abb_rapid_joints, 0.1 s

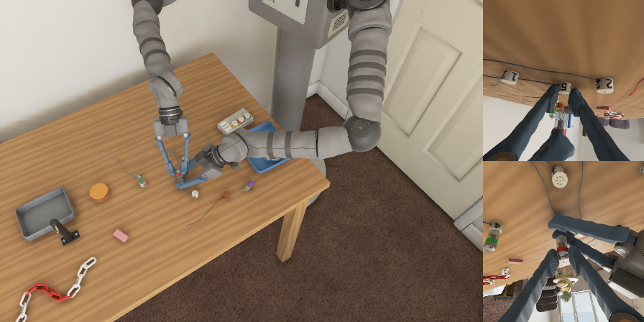R joints 75 18 -93 81 79 -51 33, 650 78 89, 39 48 -79, -78 63 0, 17. L joints 59 39 -87 93 45 -34 46, 651 76 24, 60 -48 -64, 63 78 0, 18. Camera 923 631 1030, -38 -39 -84, -70 71 -1
T_ROB_R: MoveAbsJ [75.4,18.0,-92.7,81.4,78.7,-51.5,33.1], vmax, fine, tool0;
T_ROB_R: g_MoveTo 16.8;
T_ROB_L: MoveAbsJ [59.5,38.7,-87.1,92.7,45.3,-34.5,45.7], vmax, fine, tool0;
T_ROB_L: g_MoveTo 18.0;

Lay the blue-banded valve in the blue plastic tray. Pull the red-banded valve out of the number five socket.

T_ROB_R: MoveAbsJ [76.2,18.3,-92.4,82.0,79.8,-52.5,33.3], vmax, fine, tool0;
T_ROB_R: g_MoveTo 0.0;
T_ROB_L: MoveAbsJ [59.5,38.7,-87.1,92.7,45.4,-34.6,45.7], vmax, fine, tool0;
T_ROB_L: g_MoveTo 0.0;
